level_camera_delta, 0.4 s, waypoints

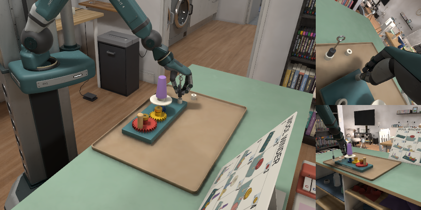R 113 559 1042, 4 100 -7, 100 -4 -4, 6, tips 16 35 124, 21 53 125, 4 57 125. Camera 640, 2 52 86, 100 -4 0

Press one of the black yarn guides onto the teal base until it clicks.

R501502500500500500494t498517494i500494498m501489495
